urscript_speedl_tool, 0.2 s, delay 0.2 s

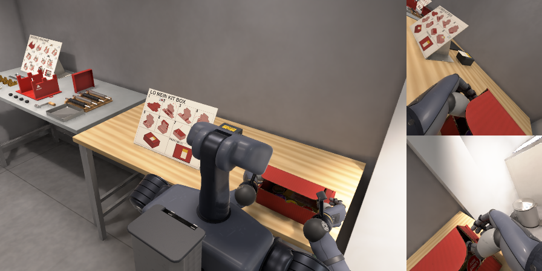R 459 772 891, -1 32 95, 100 0 1, 28, tips 16 27 124, 19 70 125, 3 70 125, -13 68 121, -27 69 109. L 272 775 1049, 81 32 48, 51 1 -86, 0, tips 15 -41 123, 17 -55 126, 3 -55 127, -12 -52 121, -25 -49 109. Base. Camera 1696, 1 50 87, 100 -2 0

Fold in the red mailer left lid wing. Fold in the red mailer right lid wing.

speedl(in_tool([-0.016, 0.084, -0.088, 0.53, -0.20, -0.20]), a=5) # right
rq_move(185) # right
set_thumb([0.000, 0.000, 0.000]) # right
set_index([0.000, 0.000, 0.000]) # right
set_middle([0.000, 0.000, 0.000]) # right
set_ring([0.000, 0.000, 0.000]) # right
set_little([0.000, 0.000, 0.000]) # right
speedl(in_tool([0.000, 0.000, 0.000, 0.00, 0.00, 0.00]), a=5) # left
rq_move(255) # left
set_thumb([0.000, 0.000, 0.000]) # left
set_index([0.000, 0.000, 0.000]) # left
set_middle([0.000, -0.006, 0.003]) # left
set_ring([0.000, 0.000, 0.000]) # left
set_little([-0.008, 0.000, 0.001]) # left
set_base([0.000, 0.000, 0.00])
